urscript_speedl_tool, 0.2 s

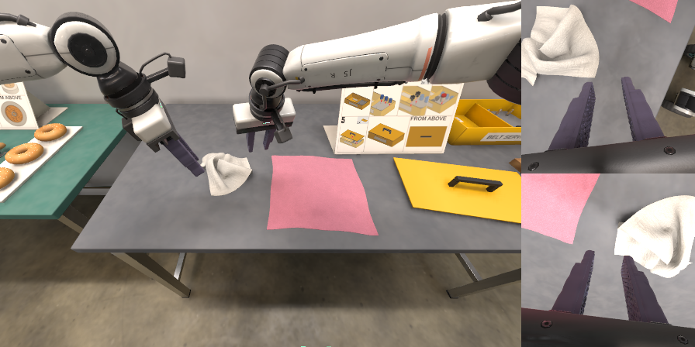R -7 360 434, -10 92 39, -97 0 -24, 35. L -155 320 319, 25 96 13, 49 -1 -87, 35. Base. Head 0 48. Camera 503, 0 74 67, 100 0 0

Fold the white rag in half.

speedl(in_tool([-0.131, 0.085, 0.170, -0.05, -0.26, -0.14]), a=5) # right
rq_move(185) # right
speedl(in_tool([-0.021, -0.068, 0.116, -0.16, 0.17, 0.59]), a=5) # left
rq_move(185) # left
set_base([0.000, 0.000, 0.00])
set_head([0.00, 0.00])
